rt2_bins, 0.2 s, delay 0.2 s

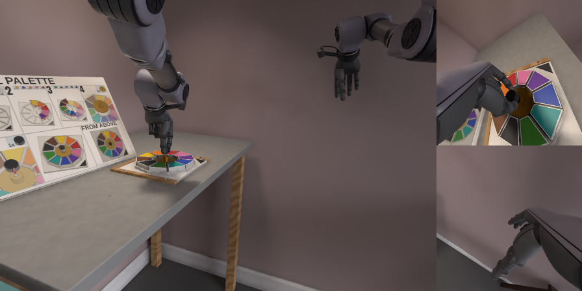R 505 -191 241, 0 -17 -99, 98 -22 4, 96, tips 15 -12 123, 26 105 124, 5 106 125, -16 106 122, -40 102 103. L 303 379 62, 0 0 -100, -99 -11 0, 11, tips 15 -29 124, 22 -64 125, 5 -45 63, -12 -43 56, -28 -40 51. Base. Camera -475 128 286, 96 10 -25, 12 -99 5

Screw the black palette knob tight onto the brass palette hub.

0 128 128 128 128 128 128 0 128 128 128 128 128 128 128 128 128 128 128 128 128 128 128 128 128 125 128 128 128 255 128 128 128 128 128 128 128 128 128 128 128 128 128 128 128 128 128 128
